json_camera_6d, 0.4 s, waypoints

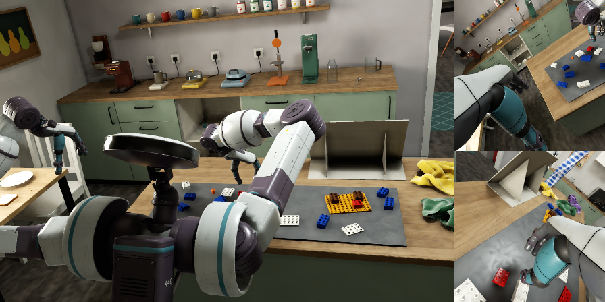R 87 121 1738, 13 90 42, 99 -12 -5, 42, tips 21 26 153, 34 89 155, 10 89 154. L -548 32 1445, 13 90 42, -28 44 -85, 119, tips 21 14 152, 30 -130 154, 6 -130 154. Base. Camera 962, -13 -90 -42
{"right": {"position": [0.087, 0.121, 1.738], "rotation": [-0.002, -0.425, 0.905, 0.991, -0.120, -0.053], "gripper": 0.042, "thumb": [0.021, 0.026, 0.153], "index": [0.034, 0.089, 0.155], "middle": [0.010, 0.089, 0.154]}, "left": {"position": [-0.548, 0.032, 1.445], "rotation": [0.952, 0.008, -0.305, -0.278, 0.439, -0.855], "gripper": 0.119, "thumb": [0.021, 0.014, 0.152], "index": [0.030, -0.130, 0.154], "middle": [0.006, -0.130, 0.154]}, "base": [0.000, 0.000, 0.000]}

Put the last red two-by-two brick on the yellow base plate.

{"right": {"position": [0.044, 0.142, 1.767], "rotation": [-0.011, -0.427, 0.904, 0.992, -0.116, -0.042], "gripper": 0.042, "thumb": [0.021, 0.026, 0.154], "index": [0.034, 0.089, 0.155], "middle": [0.009, 0.089, 0.154]}, "left": {"position": [-0.547, 0.031, 1.445], "rotation": [0.952, 0.007, -0.306, -0.277, 0.441, -0.854], "gripper": 0.119, "thumb": [0.021, 0.013, 0.152], "index": [0.030, -0.130, 0.154], "middle": [0.006, -0.130, 0.154]}, "base": [0.000, 0.000, 0.000]}
